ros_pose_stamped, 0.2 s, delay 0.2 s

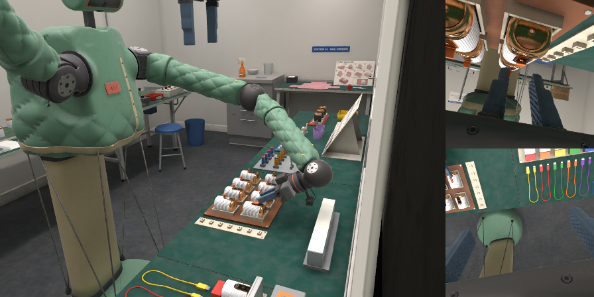R 676 -401 615, 0 0 -100, 0 -100 0, 110. L 732 -70 87, -85 1 -53, -1 -100 0, 24. Camera 958 -1064 624, -33 89 -33, 94 34 -3
right_pose: {position: {x: 0.6757, y: -0.4012, z: 0.6151}, orientation: {x: -1.000, y: 0.000, z: 0.001, w: 0.001}}
right_gripper: {position: 0.1100}
left_pose: {position: {x: 0.7320, y: -0.0698, z: 0.0870}, orientation: {x: -0.875, y: 0.004, z: 0.485, w: 0.003}}
left_gripper: {position: 0.0237}

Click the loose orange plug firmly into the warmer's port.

right_pose: {position: {x: 0.6756, y: -0.4012, z: 0.6152}, orientation: {x: -1.000, y: -0.001, z: 0.001, w: 0.001}}
left_pose: {position: {x: 0.7197, y: -0.0691, z: 0.0769}, orientation: {x: -0.874, y: -0.004, z: 0.485, w: -0.001}}
